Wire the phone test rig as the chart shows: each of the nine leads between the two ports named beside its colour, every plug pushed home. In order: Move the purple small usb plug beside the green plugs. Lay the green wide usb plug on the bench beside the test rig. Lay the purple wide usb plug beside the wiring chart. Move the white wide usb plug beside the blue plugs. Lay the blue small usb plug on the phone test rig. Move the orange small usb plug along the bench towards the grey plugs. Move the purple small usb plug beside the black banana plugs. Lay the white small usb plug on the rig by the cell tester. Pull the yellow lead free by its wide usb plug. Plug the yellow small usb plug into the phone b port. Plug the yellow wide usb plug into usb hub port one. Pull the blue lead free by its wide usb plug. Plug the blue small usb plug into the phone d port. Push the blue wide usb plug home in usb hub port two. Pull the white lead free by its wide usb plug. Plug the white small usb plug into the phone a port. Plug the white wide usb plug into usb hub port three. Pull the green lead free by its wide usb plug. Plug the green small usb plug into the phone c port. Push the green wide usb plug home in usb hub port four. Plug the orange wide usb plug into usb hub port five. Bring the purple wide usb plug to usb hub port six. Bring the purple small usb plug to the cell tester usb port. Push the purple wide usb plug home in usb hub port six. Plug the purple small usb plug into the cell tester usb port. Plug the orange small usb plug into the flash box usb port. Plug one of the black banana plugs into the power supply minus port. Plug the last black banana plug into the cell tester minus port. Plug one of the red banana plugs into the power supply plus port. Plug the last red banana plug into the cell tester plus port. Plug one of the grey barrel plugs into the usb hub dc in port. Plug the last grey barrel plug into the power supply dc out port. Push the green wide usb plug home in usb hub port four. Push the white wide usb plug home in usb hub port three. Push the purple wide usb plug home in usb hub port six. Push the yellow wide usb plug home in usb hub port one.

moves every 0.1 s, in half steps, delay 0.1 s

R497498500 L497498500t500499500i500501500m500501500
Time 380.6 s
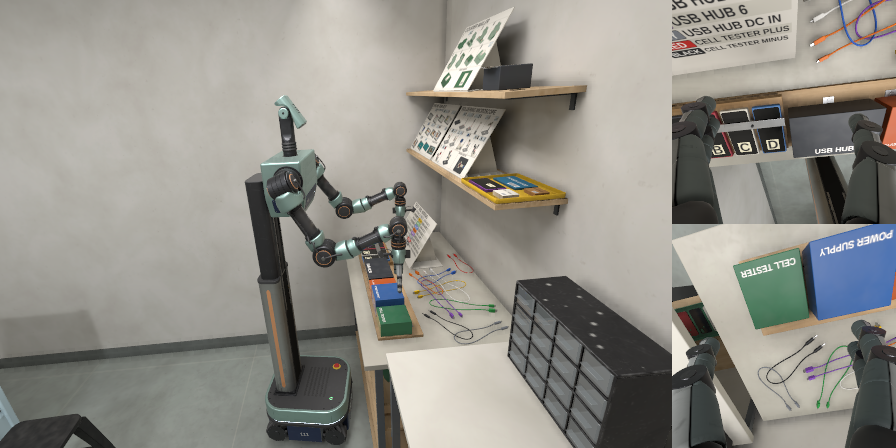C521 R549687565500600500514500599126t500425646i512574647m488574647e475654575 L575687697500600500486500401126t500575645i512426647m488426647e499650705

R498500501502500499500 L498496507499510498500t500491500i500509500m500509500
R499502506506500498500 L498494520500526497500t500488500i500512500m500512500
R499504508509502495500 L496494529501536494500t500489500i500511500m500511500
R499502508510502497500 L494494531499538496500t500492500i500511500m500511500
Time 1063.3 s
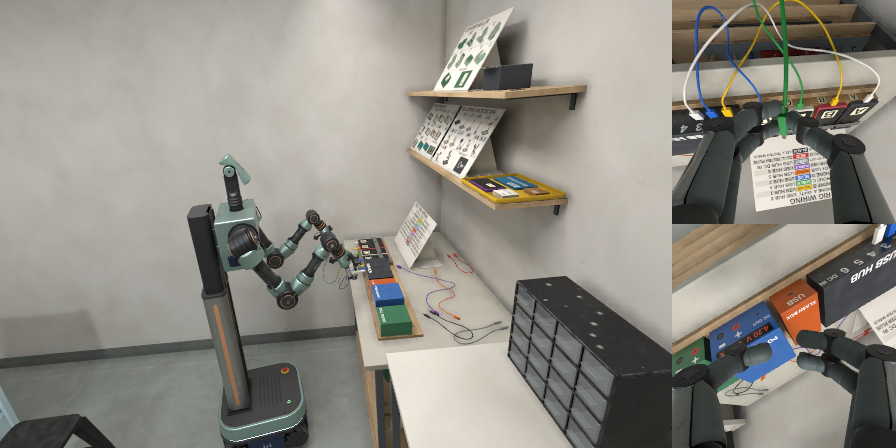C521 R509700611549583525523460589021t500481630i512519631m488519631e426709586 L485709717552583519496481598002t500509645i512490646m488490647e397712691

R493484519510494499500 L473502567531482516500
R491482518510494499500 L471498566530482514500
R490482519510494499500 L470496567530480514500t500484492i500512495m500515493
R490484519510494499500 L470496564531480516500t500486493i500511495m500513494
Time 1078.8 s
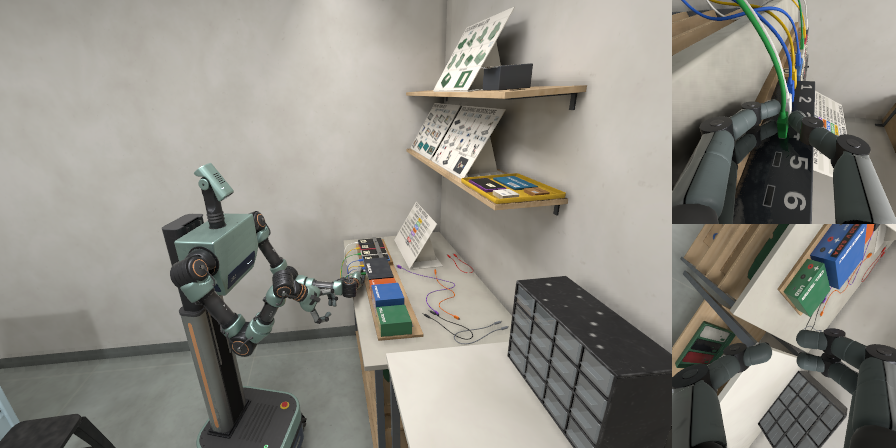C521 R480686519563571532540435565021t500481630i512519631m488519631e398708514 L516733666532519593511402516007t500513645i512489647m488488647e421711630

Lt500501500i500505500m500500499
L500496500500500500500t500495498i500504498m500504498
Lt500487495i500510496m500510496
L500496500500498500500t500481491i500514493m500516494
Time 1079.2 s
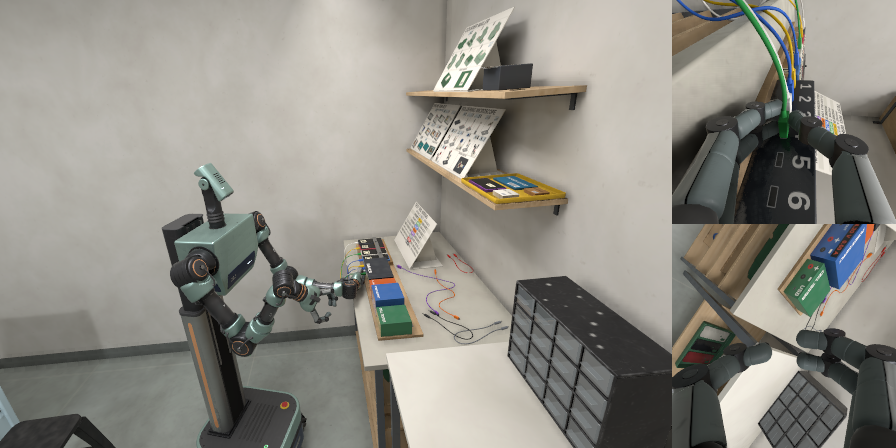C521 R481686519563571532540435565021t500481630i512519631m488519631e398708514 L516734666532517593512402514005t500512646i512492647m488489646e421711630

L502496499501496502500t500483492i500513494m500514495
L502498499501494502500m500514494
Lt500482491i500514493m500515493
Li500515493m500516493
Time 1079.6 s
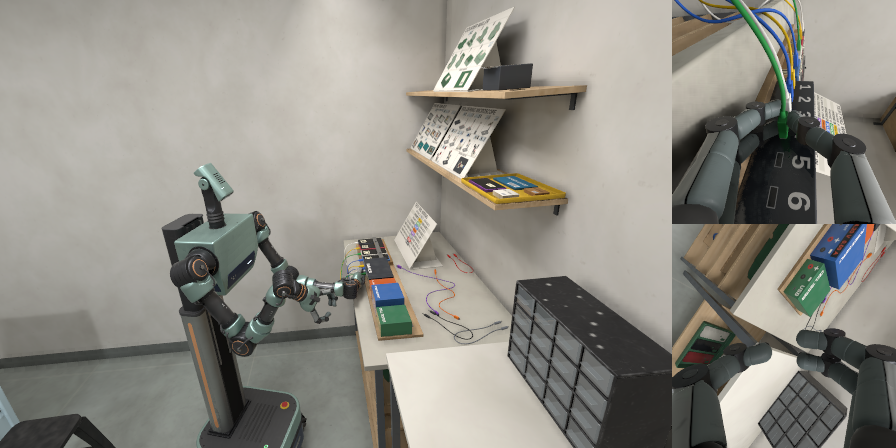C521 R480686519563571532540435565021t500481630i512519631m488519631e398708514 L516733666529517594513402514002t500510645i512492647m488490647e423710629

hold
hold
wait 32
L503498500500502500500
L507498502503504500500
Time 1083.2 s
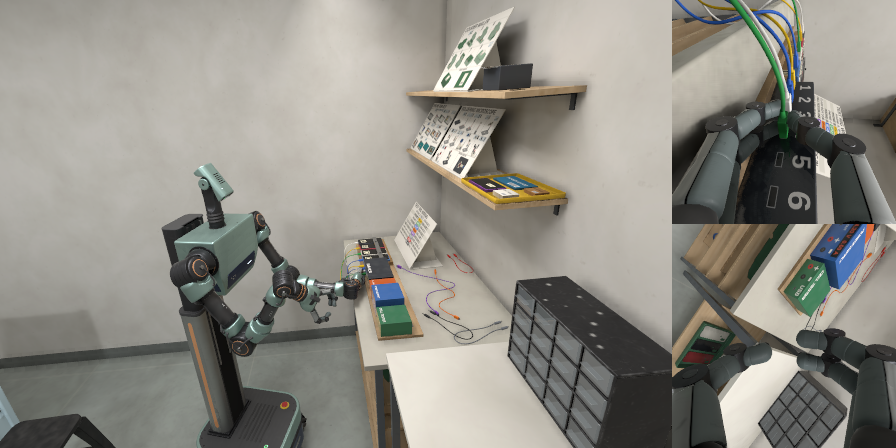C521 R480686519563571532540435565021t500481630i512519631m488519631e398708514 L516733666528517594512402514001t500510645i512492647m488490646e423710629

L508498501
L510498502
L507498502
L501498502
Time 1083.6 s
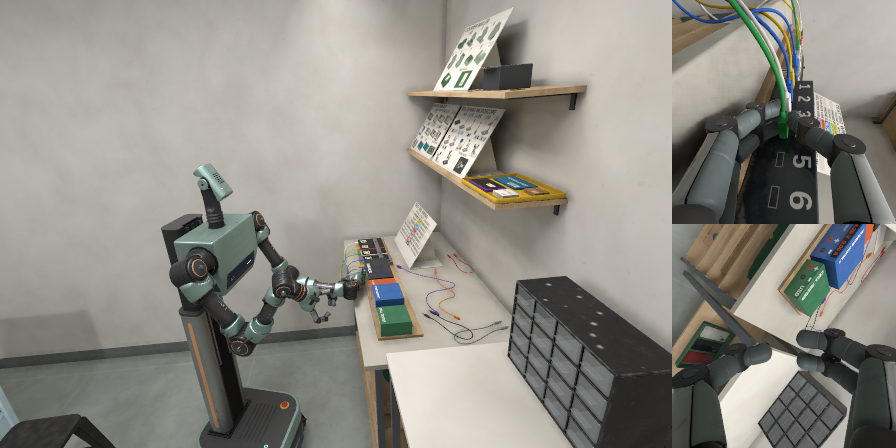C521 R480686519563571532540435565021t500481630i512519631m488519631e398708514 L516734666530516594513402512001t500510645i512492647m488490646e423710629

L496498501
L493498501
L493498501
L493498501
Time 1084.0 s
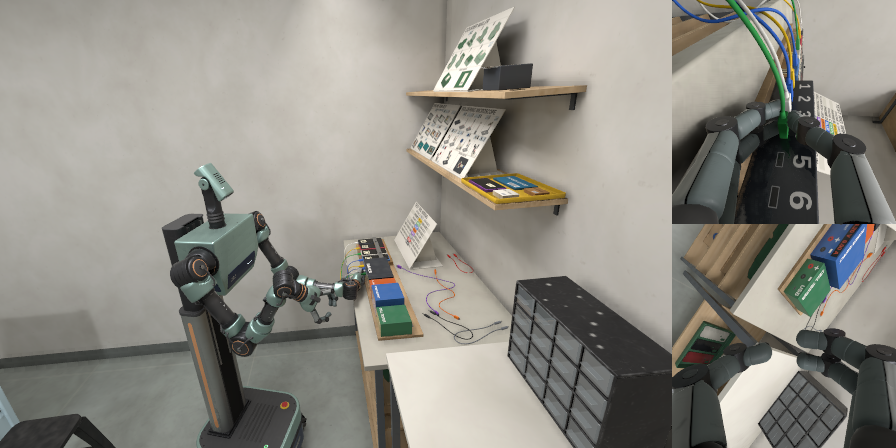C521 R481686519563571532540435565021t500481630i512519631m488519631e398708514 L516734666530516594513402512001t500510645i512492647m488490646e422711629

hold
hold
R494498502t500498500i500501500m500501500 L496498501t500484492i500512494m500513494
L497498500t500493496i500504497m500505497
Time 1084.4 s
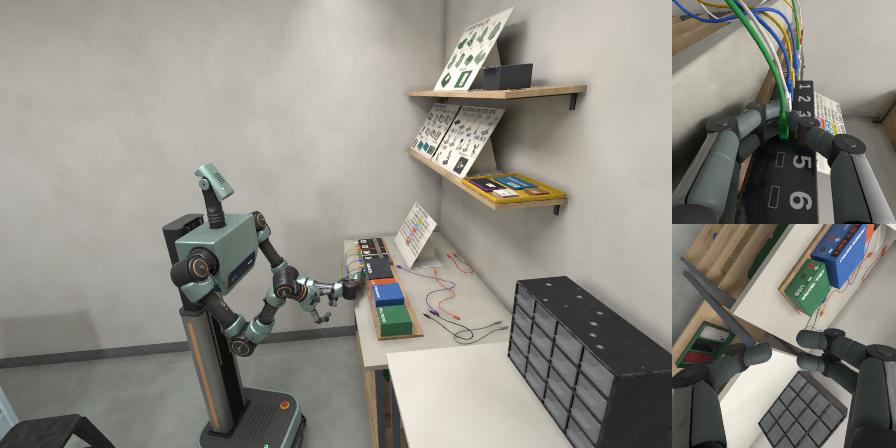C521 R481686519563571532540435565021t500481630i512519631m488519631e398708514 L516734666530516594513402512001t500510645i512493646m488490646e422711629

R493498504502498499500 L496496498493500501500t500504500i500494500m500496500
R493498504 L496496495483500501500t500508500i500491500m500493500
R494498502503498500500 L493492488473500499500t500509500i500491500m500493500
R495498504 L490486482465500498500
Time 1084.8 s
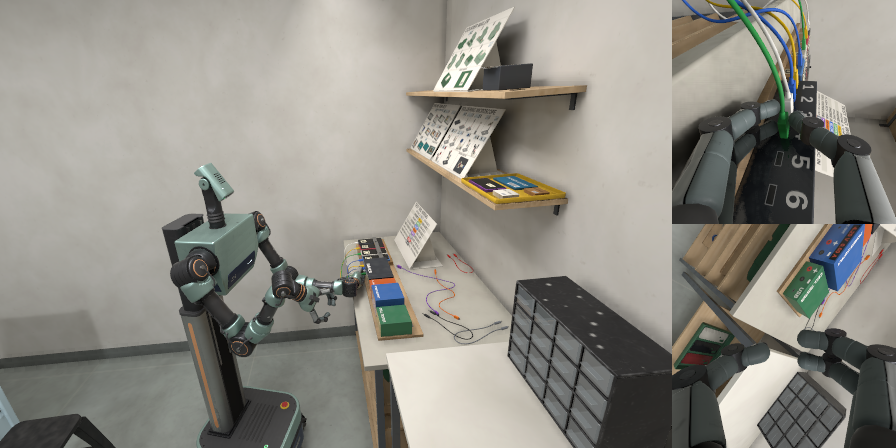C521 R480686519563570533539434565024t500479630i512520631m488520631e397708514 L516733666530523592513403520012t500515645i512486646m488486646e421711630

R495498504 L488478476462500498500t500502500i500498500m500498500
R494500505500498500500 L487468472466500500500
R493500504 L483450480477500501500
R493498504502498499500 L479434494490498498500
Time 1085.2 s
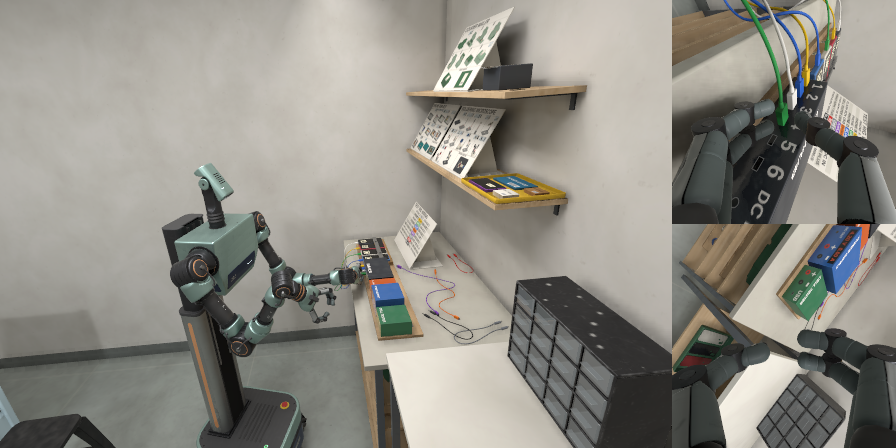C521 R479687520562570535538434565024t500479630i512520631m488520631e397708515 L514729660531545584513411544019t500519645i512483646m488483646e419712631

R494498502 L480438514491492492500
R495500504503498500500 L484454531486486486500
R494500505 L491468539481482480500
R494498505 L494474539478480477500
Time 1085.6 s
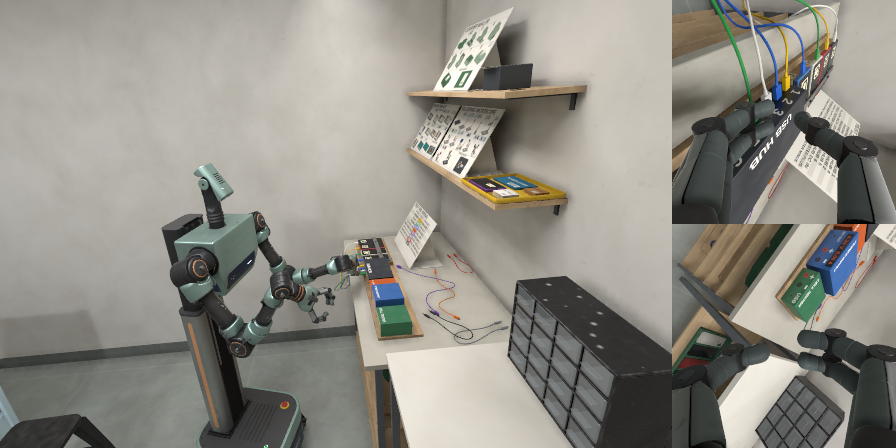C521 R478687521562569536538433564024t500479630i512520631m488520631e396709514 L510718664529551581503415552019t500519645i512483646m488483646e419712634

R493498504500498500500 L498476535478480477500
R493498504 L501476533478480477500
R494500502502498499500 L504478530478478477500
R495498504 L509480529478478477500
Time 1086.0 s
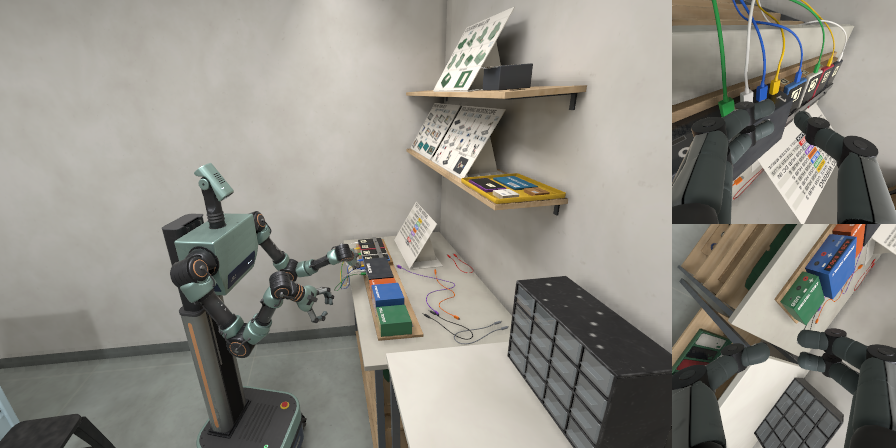C521 R477687522562569537537433564024t500479630i512520631m488520631e395709514 L510714671527559576481425564019t500519645i512483646m488483646e423709645

R494498502503498500500 L512484527478476480500
R493498504 L513486525478476480500
R494500502 L513488525479476478500
R493498504500498500500 L514488523479474478500
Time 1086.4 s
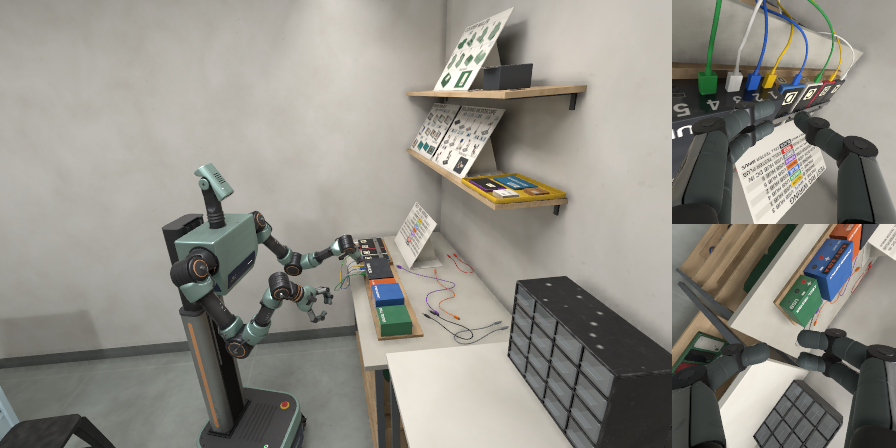C521 R476687523561569539536432564024t500479630i512520631m488520631e395709514 L513711677524566571458441569019t500519645i512483646m488483646e429705654

R493498504 L514490523481474480500
R494498502502498499500 L515492521481472480500
R494500502 L515494521480472483500
R494500502503498500500 L514494520480472483500
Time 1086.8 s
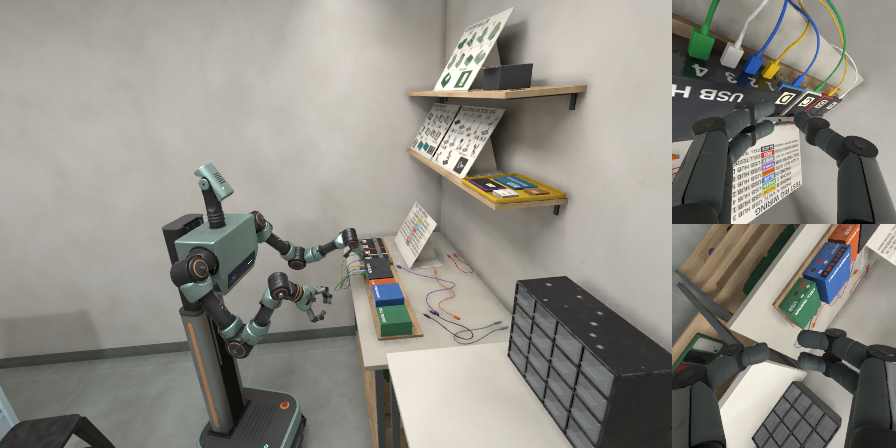C521 R476687524561568540535432564024t500479630i512520631m488520631e394710514 L517710681521573565437458566019t500519645i512483646m488483646e433700660

R493498504 L513496518480472483500
R493498504 L513498518480470483500
R493498504 L513496515482470484500
R494500502502498499500 L512498514482472484500
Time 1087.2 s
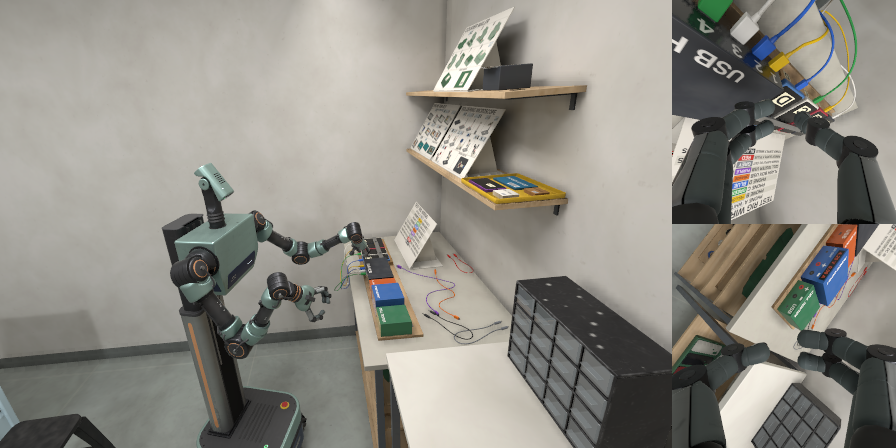C521 R475687524561568541535431563024t500479630i512520631m488520631e393710514 L520710685516579558420476555019t500519645i512483646m488483646e437694664

R493500501 L509498514480472485500
R493500501501498502500 L507496512480470485500
R493498504501498502500 L506496508481470487500
R493498504 L506496508481470487500
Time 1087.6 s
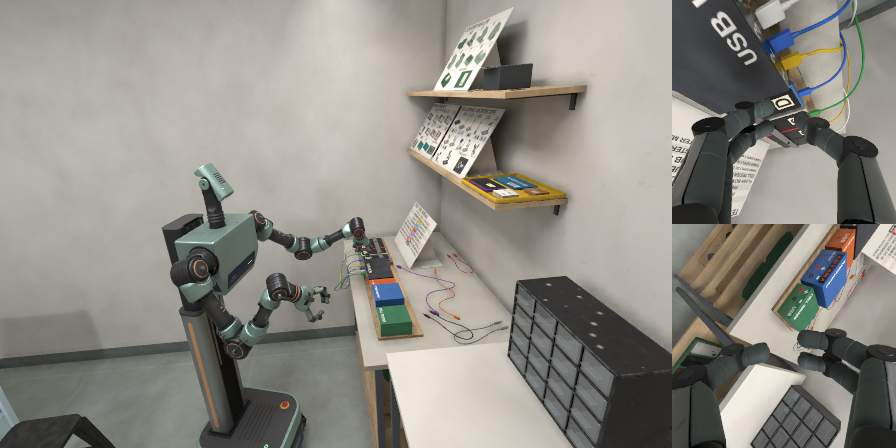C521 R474687525560568542534431563024t500479630i512520631m488520631e393710514 L522710688513585550408492539019t500519645i512483646m488483646e440690667

R493498504502498499500 L505498506480470488500
R494498502 L504496505480470488500
R493498501502498499500 L501494502480470488500
R493498501 L500494497480470488500
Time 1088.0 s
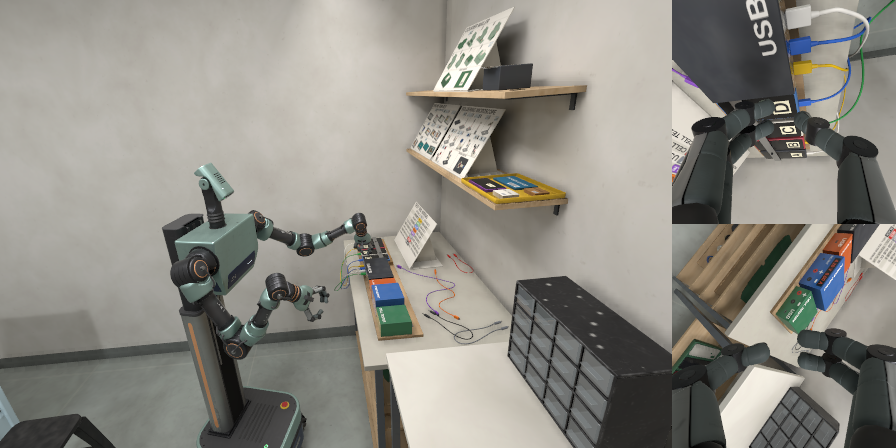C521 R473687526560567544533430563024t500479630i512520631m488520631e392711514 L524710689511591540402504518019t500519645i512483646m488483646e443686670

R494498502501498502500 L499492496478470489500
R493498504 L498492494478472492500
L497494497486482496500
R497500500502500499500
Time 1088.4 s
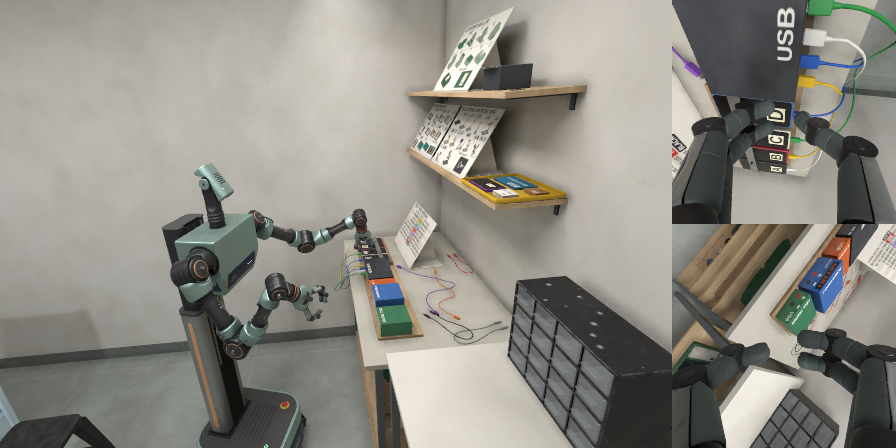C521 R472687527559568545533430563024t500479630i512520631m488520631e392711514 L524709688510595528401511496019t500519645i512483646m488483646e444682673

hold
hold
R496498498
hold
L496496498
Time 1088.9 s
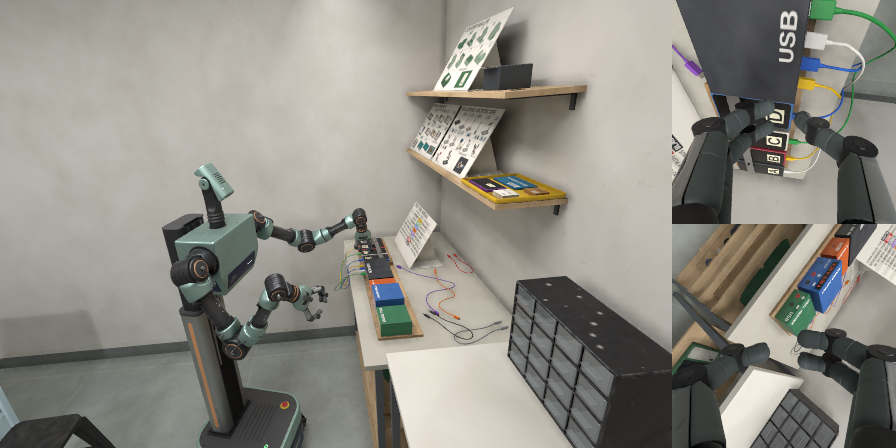C521 R472687527559567545533429562024t500479630i512520631m488520631e391711514 L524709688510596527401511495019t500519645i512483646m488483646e444682673

hold
L497496497
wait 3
B501503498
B503510492
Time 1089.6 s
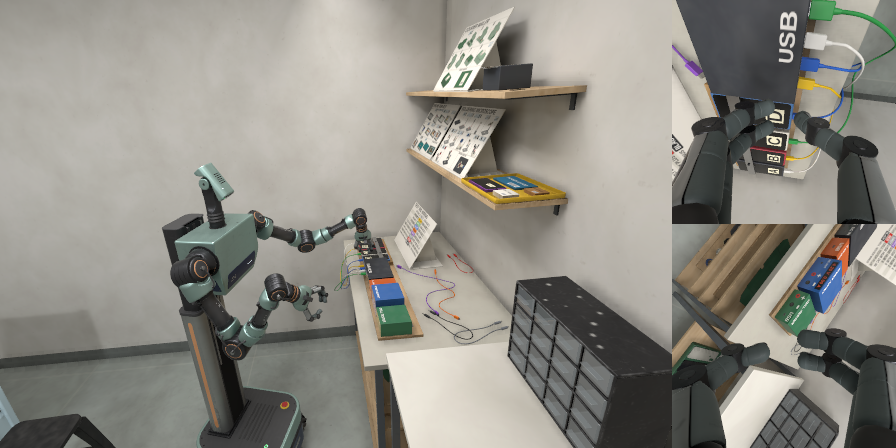C521 R472687527559567545533429562024t500479630i512520631m488520631e391711514 L524709688510596528401511495019t500519645i512483646m488483646e444682673

B507520484
B511531475
B515541467
B519550460
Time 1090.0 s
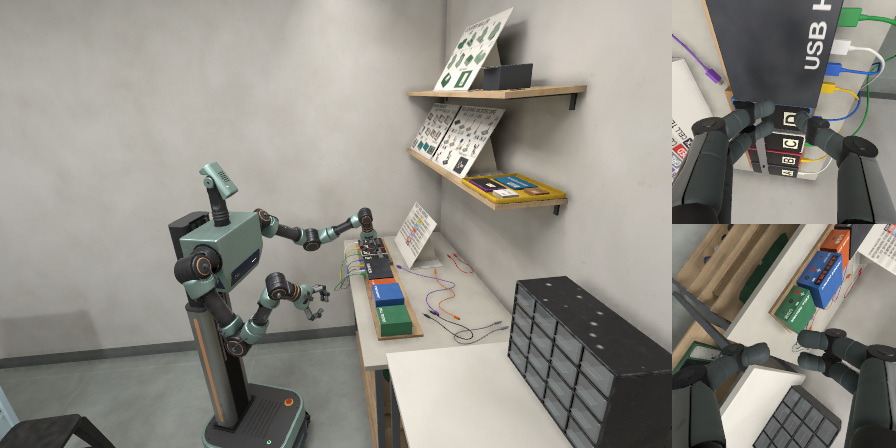C521 R474687528561567542536429560024t500479630i512520631m488520631e393711519 L535709686511596527401512500019t500519645i512483646m488483646e452682675

B522556455
B523559452
B524562449
B524562449
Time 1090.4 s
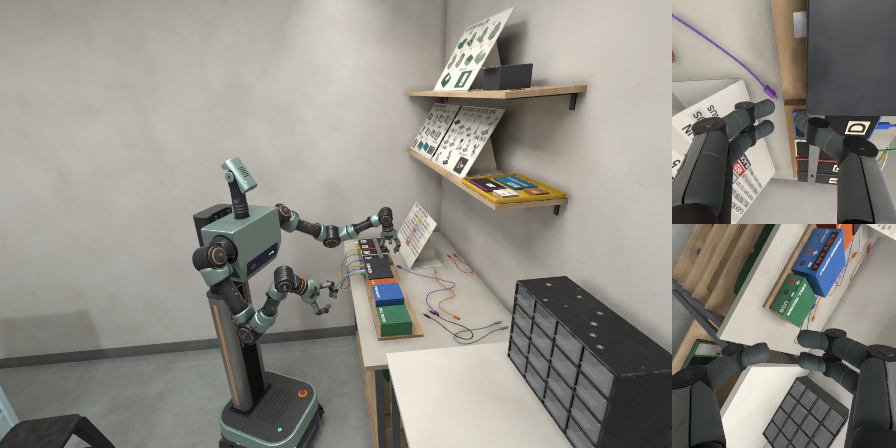C521 R482687534566567533544429555024t500479630i512520631m488520631e399711534 L564709682515596525402511513019t500519645i512483646m488483646e478682682

B524562449
B524561450
B522556454
B519549460
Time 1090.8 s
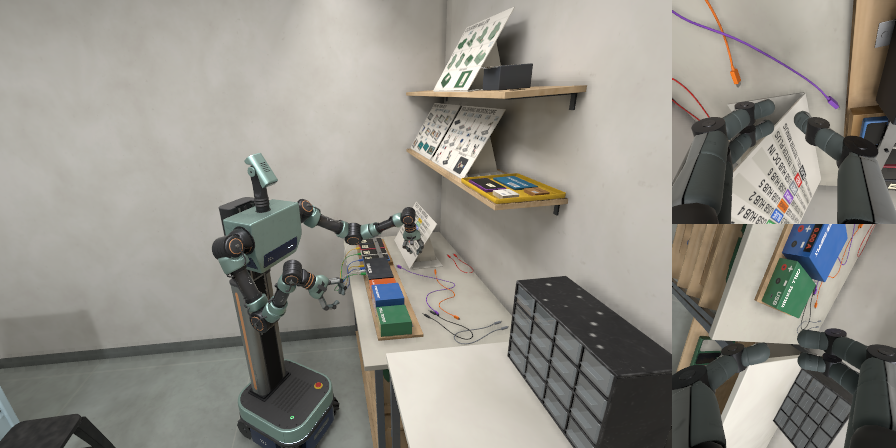C521 R490687539571567523551429548024t500479630i512520631m488520631e408711551 L593709673518596523405511528019t500519645i512483646m488483646e509682685

B515540467
B511531475
B507521483
B503510492
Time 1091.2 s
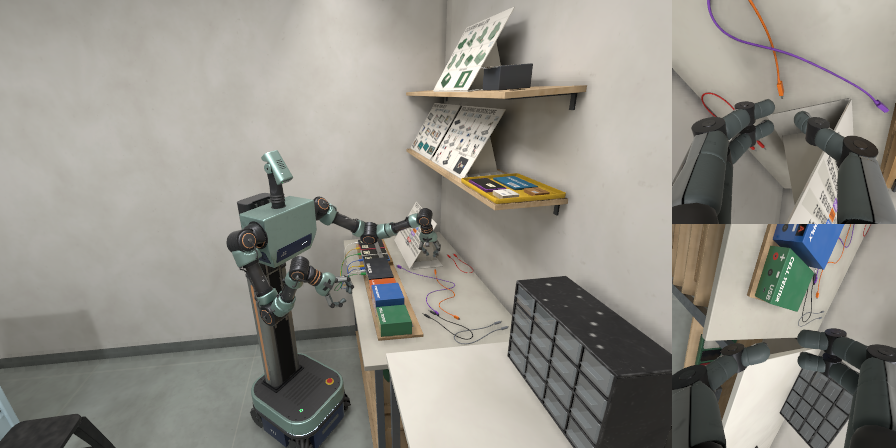C521 R496687540572567517556429543024t500479630i512520631m488520631e416711560 L610709665520596521407511536019t500519645i512483646m488483646e529682685

hold
hold
hold
hold
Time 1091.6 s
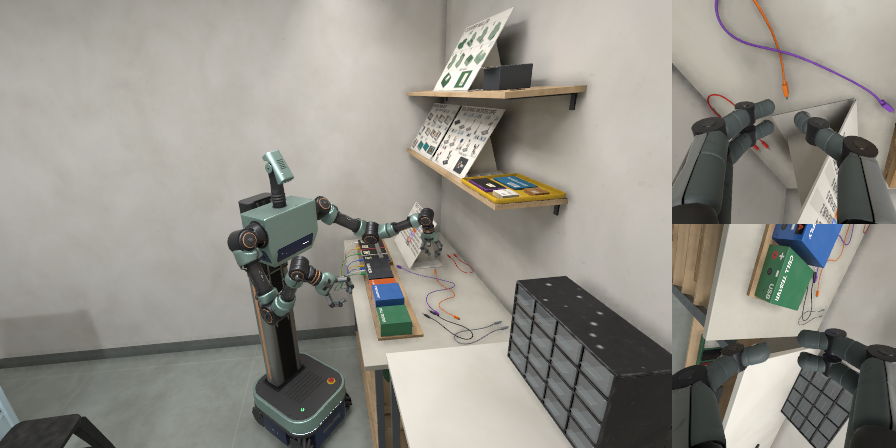C521 R496687540573567516556429543024t500479630i512520631m488520631e417711562 L611709664520596521408512537019t500519645i512483646m488483646e532682685

hold
L514524517498488501500
L524546532495476504500t500495499i500504499m500504499
L525560539497472505500t500498500i500501500m500502500
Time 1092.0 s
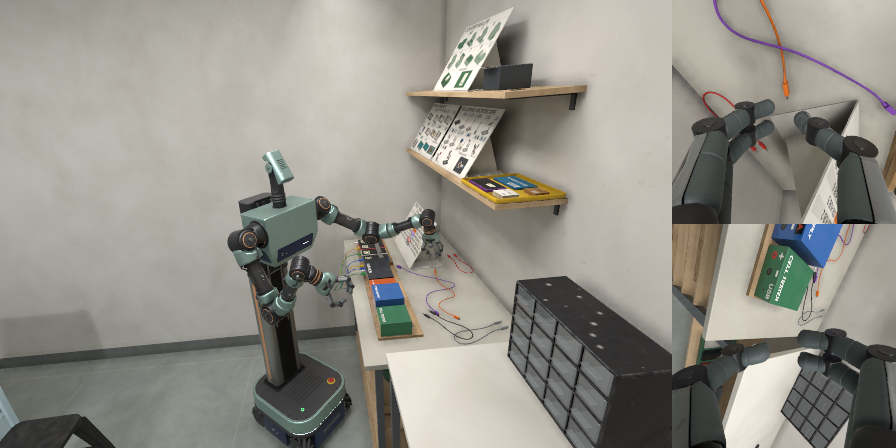C521 R496687541572567516556429543024t500479630i512520631m488520631e418711562 L613713667518596521406511531019t500519645i512483646m488483646e533681684

L521558537497474505500t500493497i500506498m500506498
L510538525498482504500t500502501i500499501m500499501
Lm500498501
L496496501500500497500
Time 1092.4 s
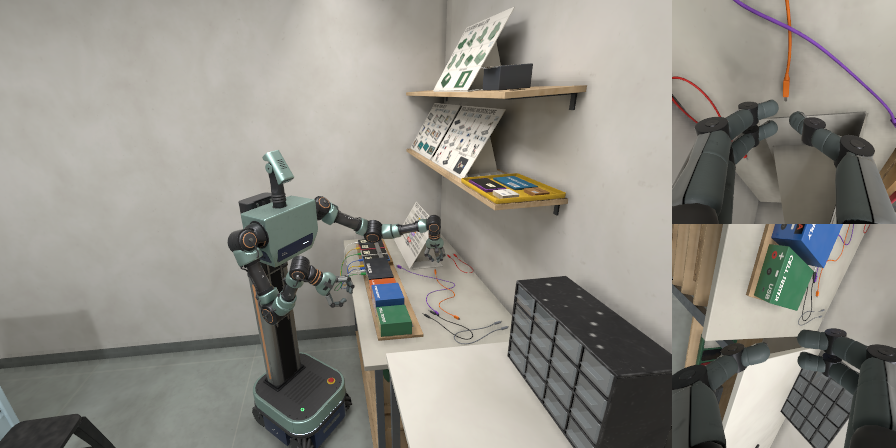C521 R496687541572567516556429543024t500479630i512520631m488520631e418711562 L617723673511597522402507516012t500515644i512486646m488486646e535678682

hold
hold
L502524499500498500500
L503550497500496500500
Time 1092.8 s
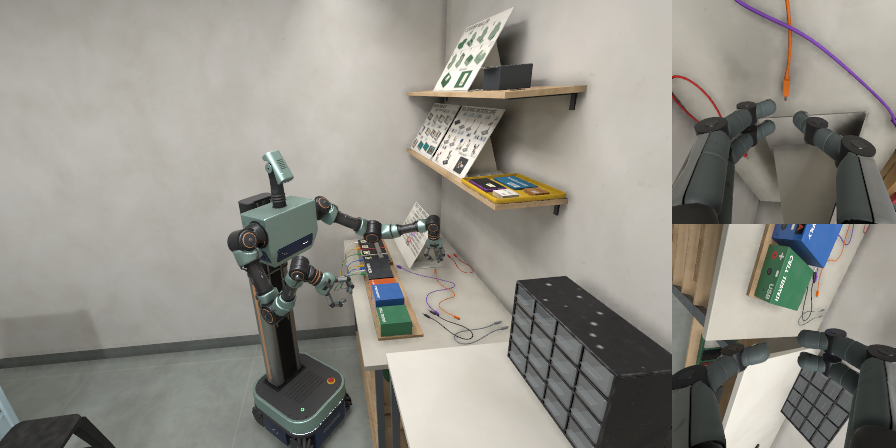C521 R496687541572567516556429543024t500479630i512520631m488520631e417711562 L617723673512597522402508516016t500518645i512484647m488484647e534679683

L502562496
L500556497502498499500
L496542498502498499500
L497526500
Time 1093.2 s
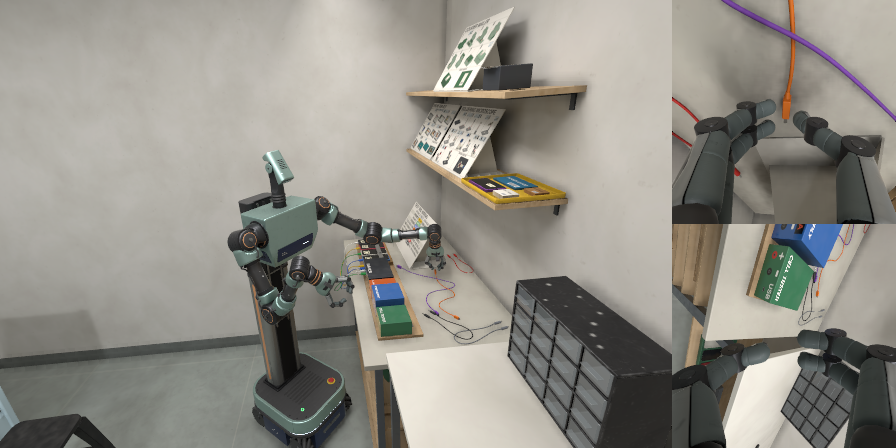C521 R496687541572567516556429543024t500479630i512520631m488520631e418711562 L618736673511597522401508514017t500518645i512484647m488484647e534680679

L497518500
L497514500
L497508500
hold
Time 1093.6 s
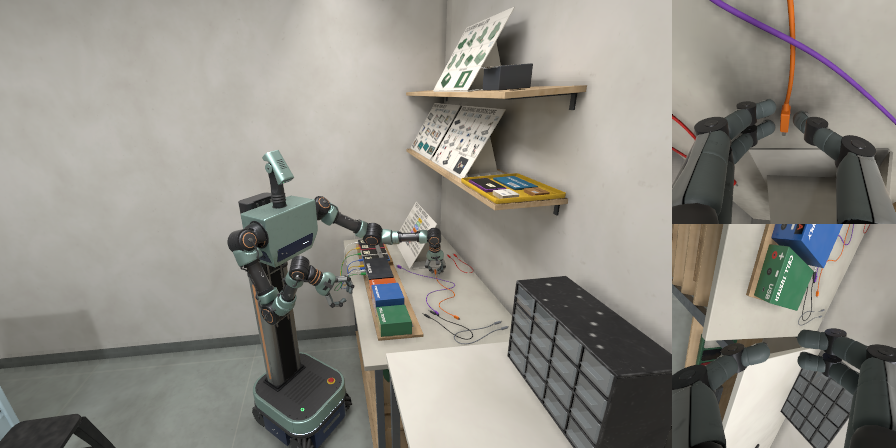C521 R496687541572567516556429543024t500479630i512520631m488520631e418711562 L618740673511597522401508514017t500518645i512484647m488484647e534681678

hold
L497500500t500496500i500505500m500504500
L496502498t500495500m500505500
Li500506500m500505500
Lt500495500i500506500m500505500
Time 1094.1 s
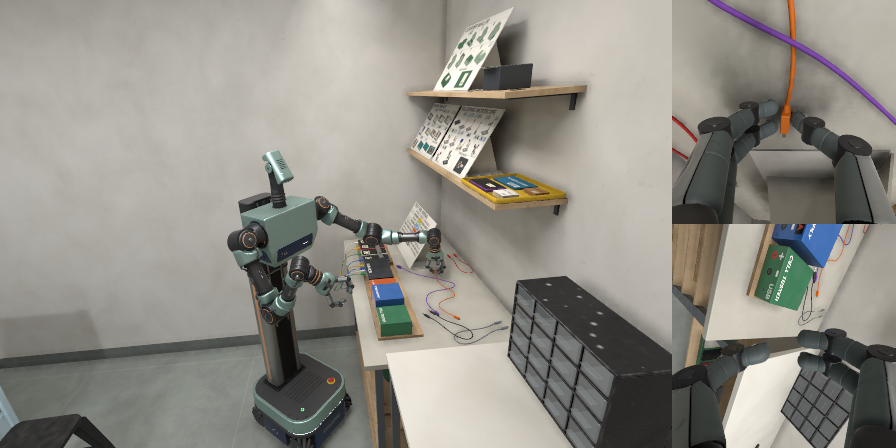C521 R496687541572567516556429543024t500479630i512520631m488520631e418711562 L618740672512597522401509514010t500514645i512487647m488487647e534681678

Lt500495500i500506500m500505500
Lt500499500i500506500m500503500
L494504502t500499499i500503499m500502499
Lt500493497i500507497m500506497
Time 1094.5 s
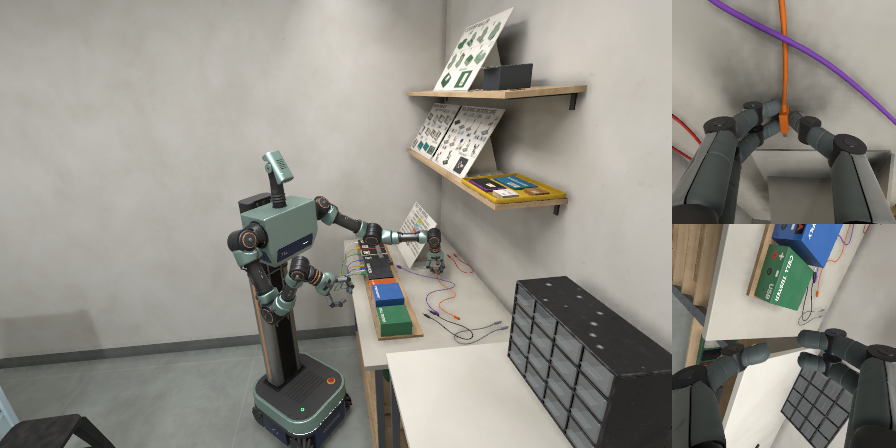C521 R496687540572567516556429543024t500479630i512520631m488520631e418711563 L618740672512597522401509514006t500512646i512489648m488490648e534681678

Lt500485493i500511494m500511495
Lt500480490i500516493m500515493
R497498500 Lm500515493
hold
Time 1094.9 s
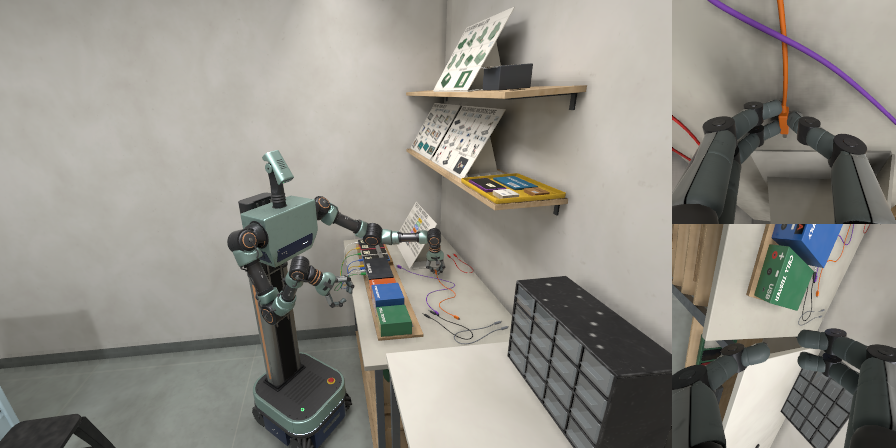C521 R496687540572567516556429543024t500479630i512520631m488520631e418711562 L618740672512597522401509514003t500510645i512490646m488491647e534681678

hold
hold
hold
hold
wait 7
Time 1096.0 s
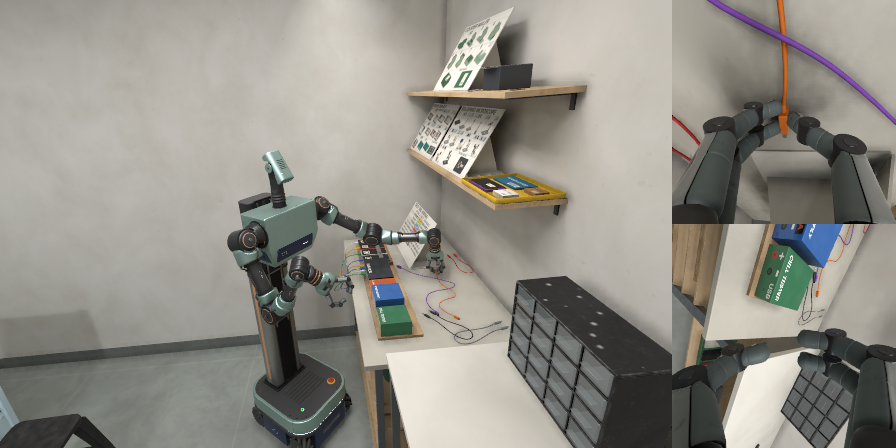C521 R496687540572567516556429543024t500479630i512520631m488520631e417711562 L618740672512597522401509514003t500510645i512490646m488491647e534681678

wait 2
L496500501
L496496501
L496494501
L496490501t500484492i500513494m500513494
